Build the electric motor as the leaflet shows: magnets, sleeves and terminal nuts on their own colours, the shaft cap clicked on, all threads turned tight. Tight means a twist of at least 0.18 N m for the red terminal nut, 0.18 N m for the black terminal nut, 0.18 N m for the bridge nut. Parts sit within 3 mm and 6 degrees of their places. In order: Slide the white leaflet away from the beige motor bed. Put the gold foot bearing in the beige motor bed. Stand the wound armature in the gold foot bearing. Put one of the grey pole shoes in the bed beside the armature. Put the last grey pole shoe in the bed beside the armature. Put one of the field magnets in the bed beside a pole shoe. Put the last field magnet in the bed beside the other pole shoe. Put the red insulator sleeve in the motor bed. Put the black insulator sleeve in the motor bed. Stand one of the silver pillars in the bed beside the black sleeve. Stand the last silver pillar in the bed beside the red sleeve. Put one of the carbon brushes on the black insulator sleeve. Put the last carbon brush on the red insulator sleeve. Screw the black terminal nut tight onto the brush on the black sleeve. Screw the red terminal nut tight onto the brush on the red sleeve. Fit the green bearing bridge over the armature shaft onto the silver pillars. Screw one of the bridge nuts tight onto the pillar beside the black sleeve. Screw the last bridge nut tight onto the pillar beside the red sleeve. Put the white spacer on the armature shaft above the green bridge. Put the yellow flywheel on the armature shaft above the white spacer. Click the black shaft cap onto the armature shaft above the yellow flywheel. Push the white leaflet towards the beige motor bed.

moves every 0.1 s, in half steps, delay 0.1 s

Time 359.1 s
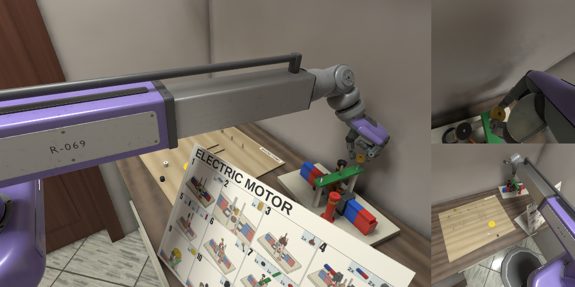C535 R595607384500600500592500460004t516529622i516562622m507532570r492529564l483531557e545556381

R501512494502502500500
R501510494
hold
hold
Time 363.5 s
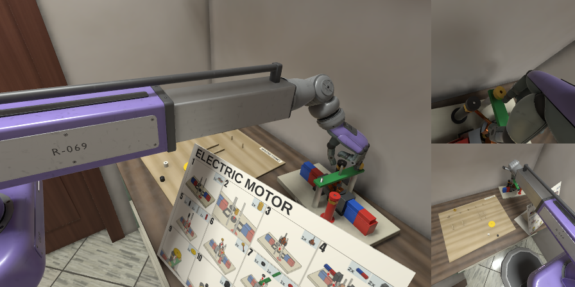C535 R584613385500600500591500459020t515521622i514577622m507534581r492530575l483530566e535561381

R526500536i502497500m500501503r500501502l500501502
R534500515i500500501m500501503
R533498496m500501503l500501502
R528496481i499503501
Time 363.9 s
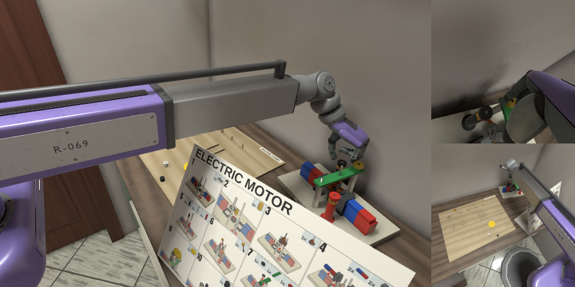C535 R589613391500600500592500460016t515521622i516570623m506535585r492531578l482531569e539561386

R518496469l500501502
R508498461i498508500
R492498460i498508500
R476498465i497502499
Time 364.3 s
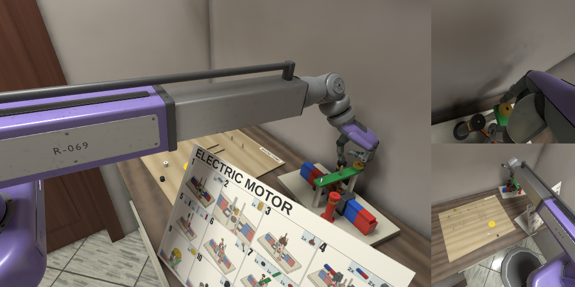C535 R592613386500600500592500460020t515522622i516577623m506536587r492531578l482532570e542561383

R465498481
R464498499i499497500
R468498516i500496500
R479498526
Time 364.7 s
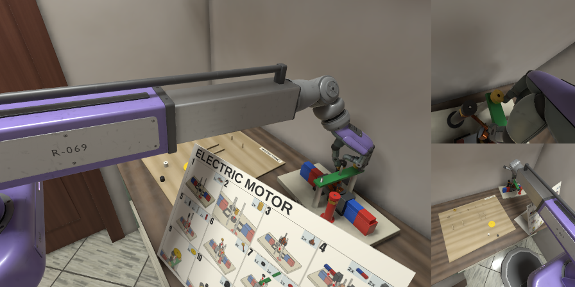C535 R586613383500600500592500460022t515521622i513580623m506536587r492531578l482532570e537561379

R491498535i501492500
R507500538i501493500
R523500537i501495500
R533500517i501501500
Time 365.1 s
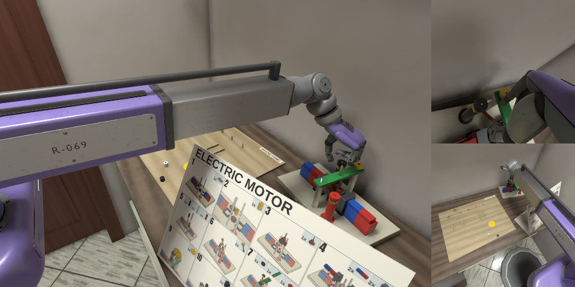C535 R585613389500600500591500459017t515521622i515571623m506536587r492531578l482532570e536561384

R533498496
R530496481i500504500
R518496469
R508496461i498508501
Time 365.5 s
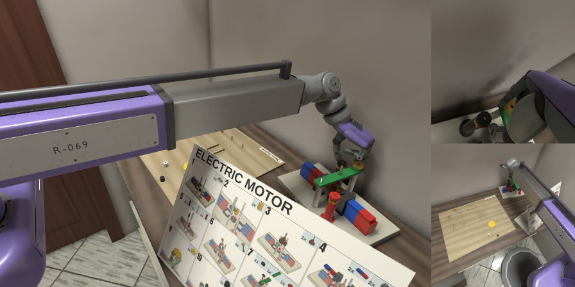C535 R591613390500600500592500460015t515522622i517568622m506536587r492531578l482532570e542561386

R490498459i498508501
R476498467i498504500
R467498483
R464498499i499497500
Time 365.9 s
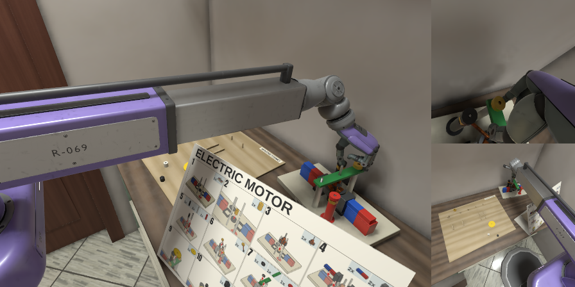C535 R590613383500600500592500460021t515522622i514579623m506536587r492531578l482532570e541561380

R468498516i500496500
R479500526i501494500
R493500535i501493500
R507500540i501494499
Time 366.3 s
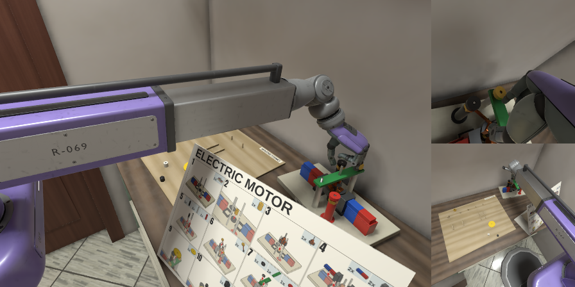C535 R584613385500600500591500459020t515521622i514576623m506536587r492531578l482532570e535561381

R524498535i501498499
R532498514i501501500
R533498496i500503501
R528498481i500504501
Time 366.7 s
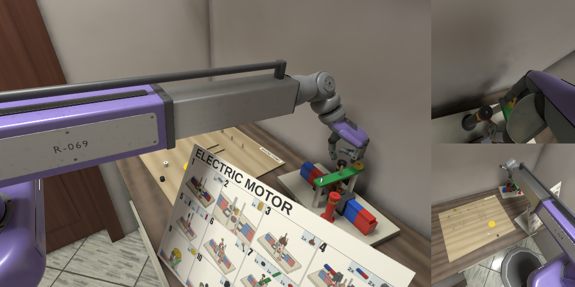C535 R589614391500600500592500460016t515521622i516569622m506536587r492531578l482532570e539561386

R518498469i499505501
R508498461i498508500
R491498462i498507500
R477498469
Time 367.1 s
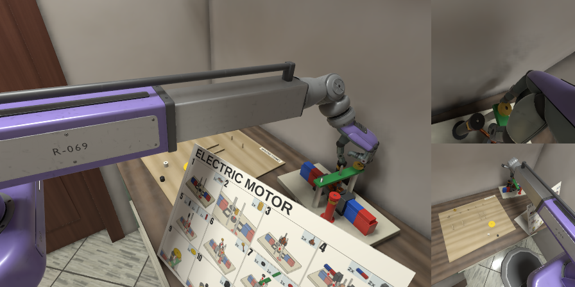C535 R592614386500600500592500460019t515522622i515575623m506536587r492531578l482532570e543561383

R467498483
R464498499i500498500
R469498514i500496499
R477498526i501494499
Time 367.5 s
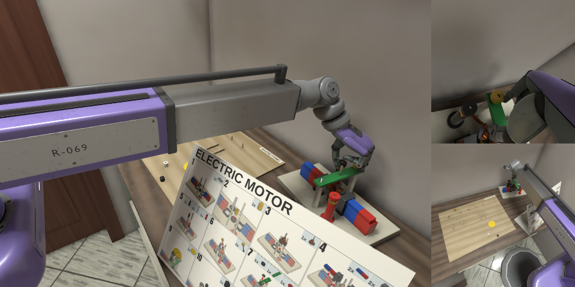C535 R586614383500600500592500460022t515521622i514581623m506536587r492531578l482532570e538561379

R491498535i502492499
R505498540i502492500
R523498539i502493500
R535500521
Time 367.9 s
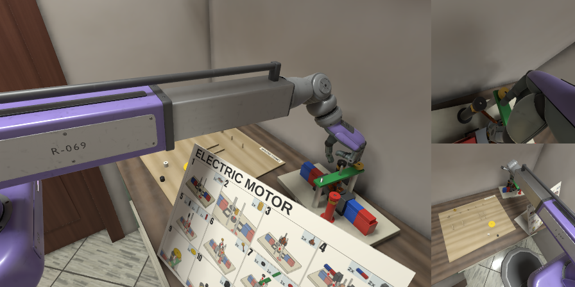C535 R585613389500600500591500459017t515521622i515571622m506536587r492531578l482532570e535561384

R535498499i500502501
R530498483i499503501
R518498469i499505501
R506498460i498508501
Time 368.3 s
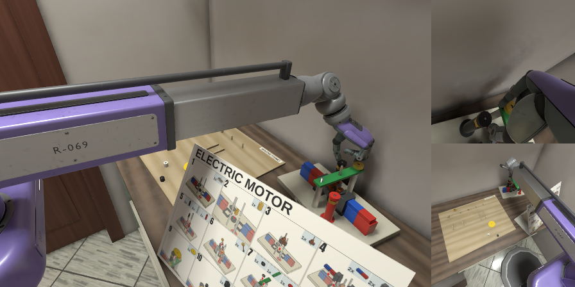C535 R591614390500600500592500460015t515522622i516567623m506536587r492531578l482532570e542561386

R490498459i498509500
R476498467
R467498483
R464498499i499497500
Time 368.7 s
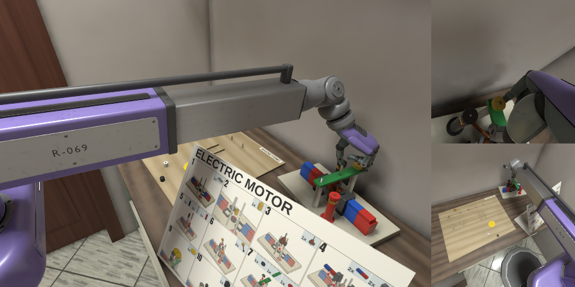C535 R590614383500600500592500460021t515522622i515579623m506536587r492531578l482532570e541561380

R468498516i500496499
R477498526i501495499
R491498535i501493499
R507498540i501493500
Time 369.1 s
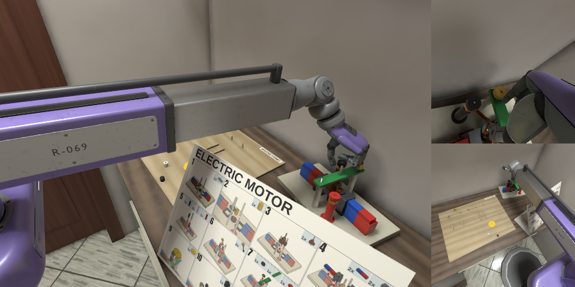C535 R584614385500600500591500459020t515521622i514576622m506536587r492531578l482532570e536561381

R524500535
R532500514i501500501
R533498496i500502501
R530496481i500504501
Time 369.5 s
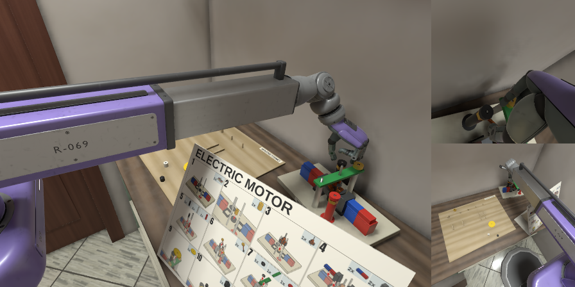C535 R589614391500600500592500460016t515521622i516569623m506536587r492531578l482532570e539561386

R518496469i499506500
R510496461i499508500
R509496465i498508500
R513498476i498505499
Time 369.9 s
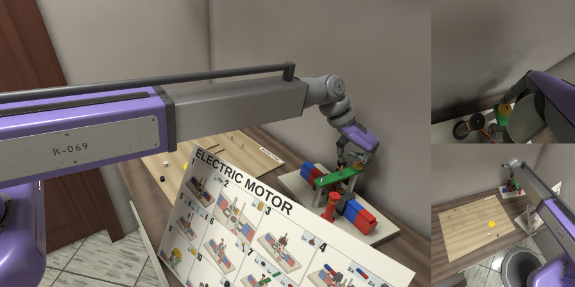C535 R592614386500600500592500460019t515522622i516575623m506536587r492531578l482532570e543561383

R510498490i499501499
Ri500498500
hold
hold
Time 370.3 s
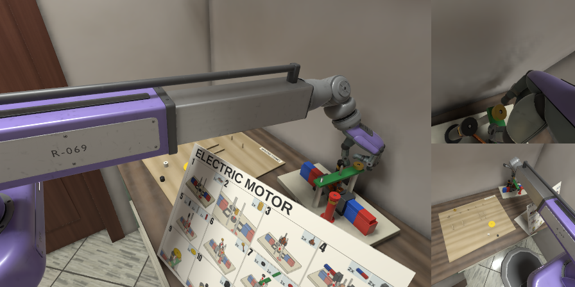C535 R594614384500600500592500460019t515521622i515576623m506536587r492531578l482532570e545561381

Ri500498500
Ri500499500
R498498500
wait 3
R481498492
R463498489
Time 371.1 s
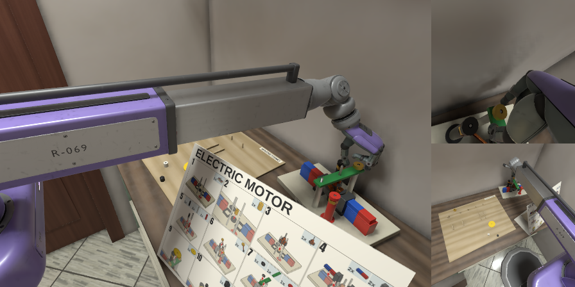C535 R594614384500600500592500460018t515521622i515574623m506536587r492531578l482532570e544561381

R455498491
R459498500
R469498514i501495500
R477498526
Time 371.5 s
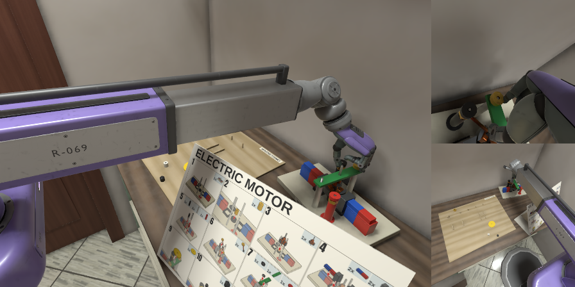C535 R587614383500600500592500460021t515521622i514579623m506536587r492531578l482532570e538561379

R490498533i502492500
R503500537i502493499
R521500537
R531500520i501501500
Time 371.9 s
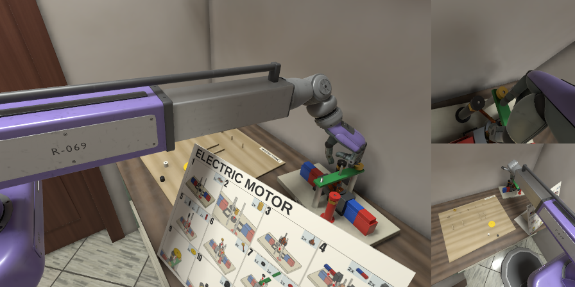C535 R584614388500600500591500459017t515521622i515570623m506536587r492531578l482532570e535561384

R532496502i500503501
R529496487i499504501
R521496474
R513498466i499505500
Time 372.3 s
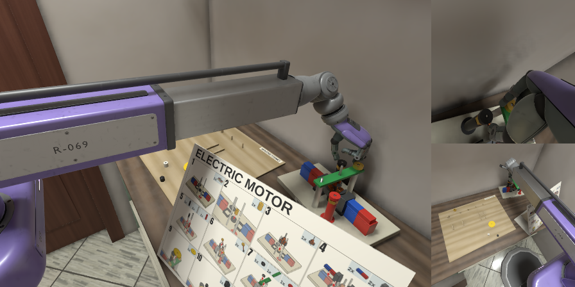C535 R590614390500600500592500460016t515521622i516570623m506536587r492531578l482532570e541561386

R497498463i498505500
R483498464i498502499
R470498476i498499499
R463498489i499496499
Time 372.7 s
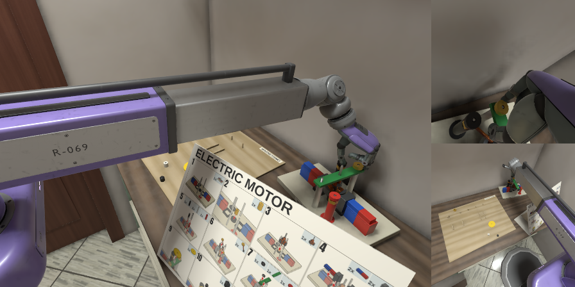C535 R591614384500600500592500460021t515521622i515578623m506536587r492531578l482532570e542561381

R466498506i500496500
R472498519i501494500
R484498531i501494500
R495498538i501492500
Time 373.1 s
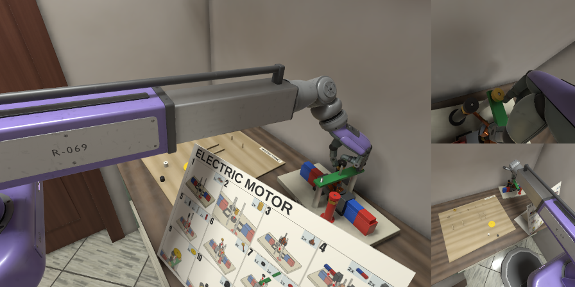C535 R585614384500600500591500460021t515521622i514579623m506536587r492531578l482532570e536561380

R513498539i501494500
R527500528
R531498508i500502500
R532498494
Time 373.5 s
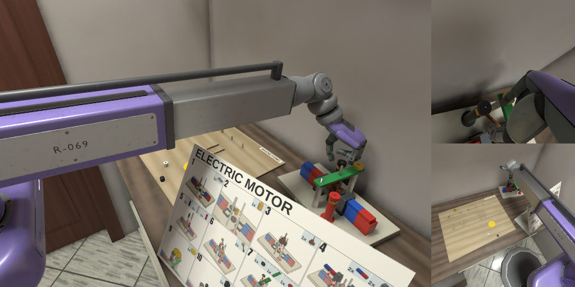C535 R587614390500600500592500460016t515521622i515569623m506536587r492531578l482532570e538561386

R527496479i500504501
R521498467i500506501
R515498462i499509501
R513498466i498508500
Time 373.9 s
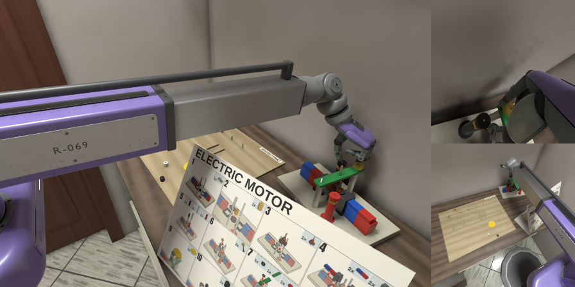C535 R592614389500600500592500460016t515522622i517569623m506536587r492531578l482532570e543561385

R510498480
R504498491i499500500
Ri500498500
Ri500497500
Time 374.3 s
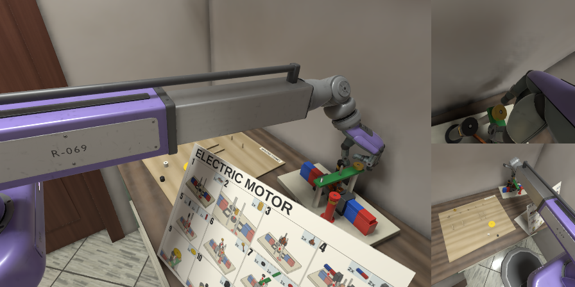C535 R594614384500600500592500460020t515522622i515576623m506536587r492531578l482532570e545561381

hold
R496498499
R492498498
R488498498
R486496497
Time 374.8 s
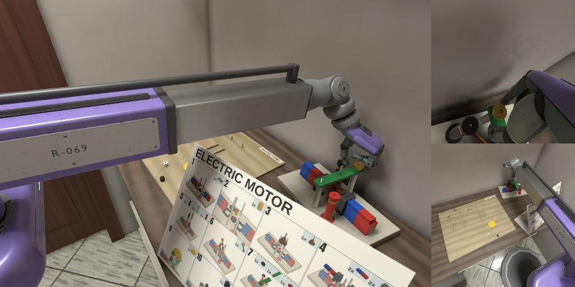C535 R594614384500600500592500460018t515521622i515574623m506536587r492531578l482532570e544561381

R486496497
R484498497
R485498495
R483498495
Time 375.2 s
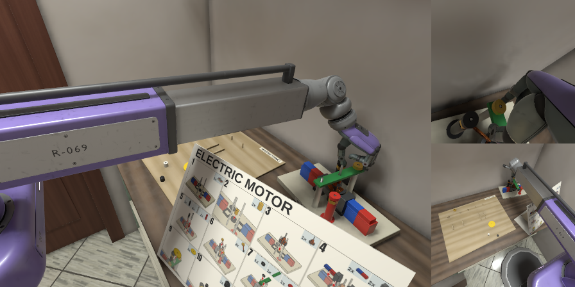C535 R591614384500600500592500460020t515521622i515576623m506536587r492531578l482532570e542561381

R484498497i501495499
R484498499i501493499
R484498499
R484498501i501490499
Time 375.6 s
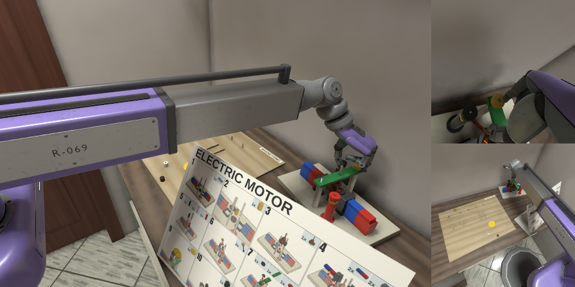C535 R589614383500600500592500460021t515521622i515579623m506536587r492531578l482532570e539561380

R485496505i501489499
R486498508i502489499
R488498510i502490500
R489498514i502491500
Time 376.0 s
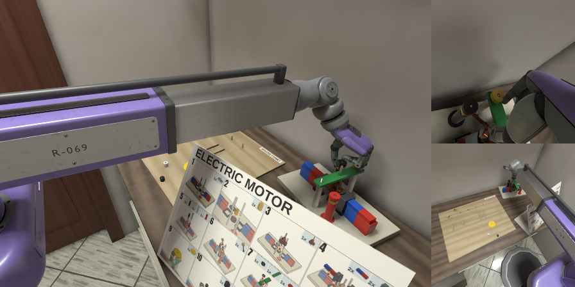C535 R586614383500600500591500459019t515521622i514575622m506536587r492531578l482532570e537561380

R493498515
R495498515
R496498511i500504501
R498496510i499506501
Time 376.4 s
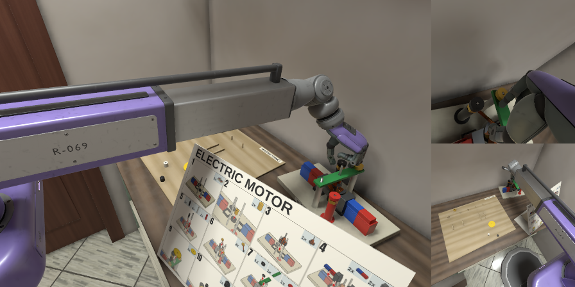C535 R585614386500600500592500460015t515521622i516566622m506536587r492531578l482532570e536561382

R500496510i499506501
R502498511
R506498509i500505500
R509498506
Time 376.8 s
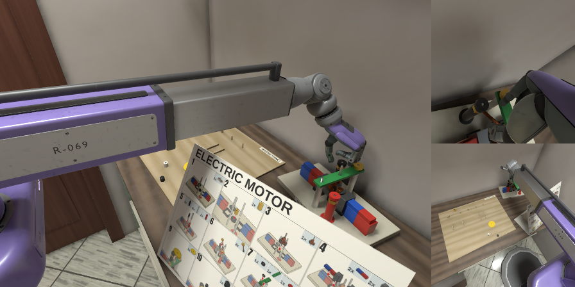C535 R585614388500600500592500460017t515522622i515571623m506536587r492531578l482532570e536561384

R509498506i500505500
R509498504i499506500
R512498500i499507499
R513498498i499507499
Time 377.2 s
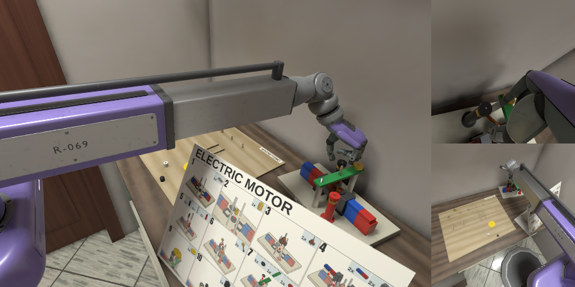C535 R587614390500600500592500460017t515522622i516571623m506536587r492531578l482532570e538561386

R515498497i499508499
R514498492i499510499
R512496490i499511500
R511496486i498510500
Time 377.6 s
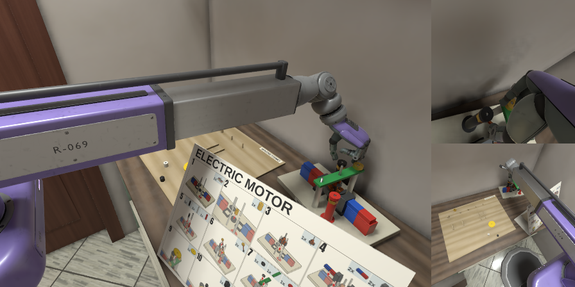C535 R589614391500600500592500460017t515522622i516571622m506536587r492531578l482532570e540562386

R509496485
R507498483
R505498483
R504498480i498502501
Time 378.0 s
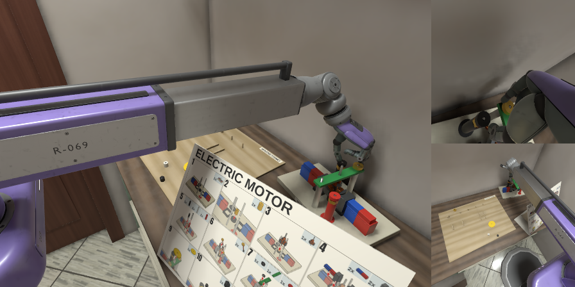C535 R591614389500600500592500460021t515522622i516578622m506536587r492531578l482532570e542561385

R501498484i499498501
Ri500494501
Ri501493500
Ri501493500
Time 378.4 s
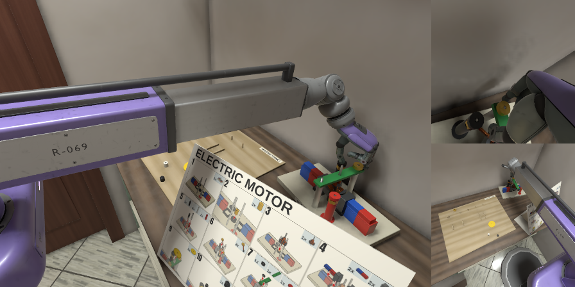C535 R592614386500600500592500460022t515521622i514580623m506536587r492531578l482532570e542561383

Ri501492500
hold
R501498494i501492500
R511498486i501491499
R513498484i500491499
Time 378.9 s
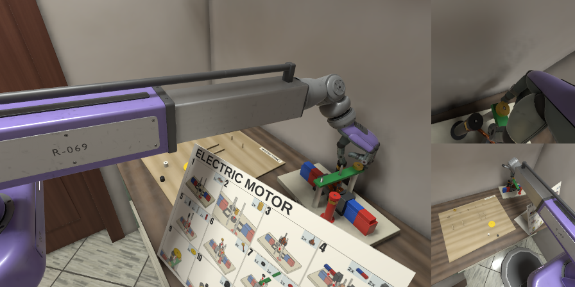C535 R592614386500600500592500460020t515521622i515576623m506536587r492531578l482532570e543561383

R509498487i500493499
hold
Ri500499500
hold
Ri500501500
R502498498
R505498497500494500500i499502500
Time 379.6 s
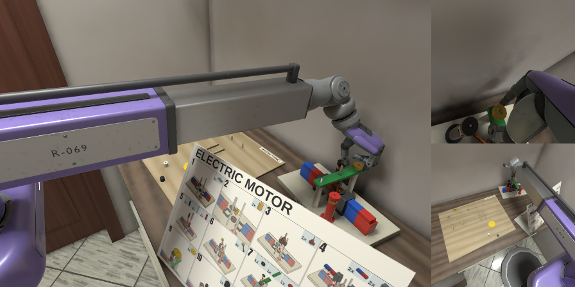C535 R594614384500600500592500460016t515522622i515570623m506536587r492531578l482532570e544561381

R505498497500466500500i500503500
R500498498500434500500
R498496498500414498500
R498496498500408498500
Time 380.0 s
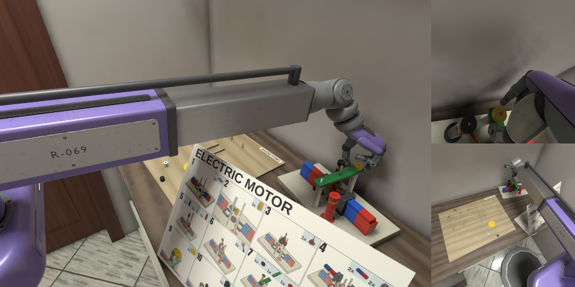C535 R595614384499600499598501479018t515522622i515572623m506536587r492531578l482532570e544561376

R498496498502406498500
R500498498502406500500
R500498498502408500500
R500496498502414500500
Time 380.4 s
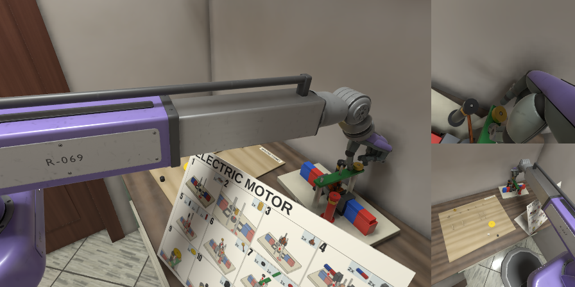C535 R595614384500600499592500538018t515522622i516573623m506536587r492531578l482532570e547561362

R498496498502440498500
hold
R496498499502492500500
hold
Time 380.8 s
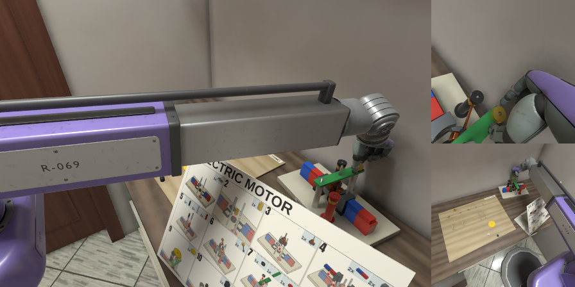C535 R595614384501600499570500572018t515522622i516573623m506536587r492531578l482532570e553562355

hold
hold
Rt500505500
R500496498502502502500t500506500i500498501
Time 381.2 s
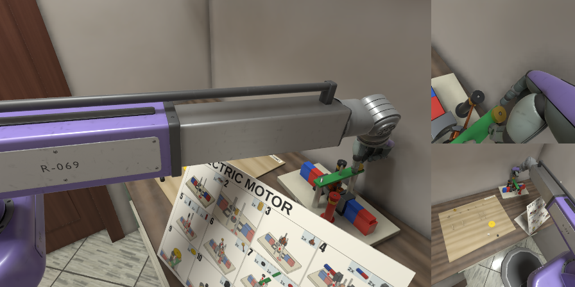C535 R595614384501600500569500572018t515522622i516573623m506536587r492531578l482532570e554562355

Rt500506500
Rt500505500i500497500
Rt500502500i500495500
Rt500500499i500493499
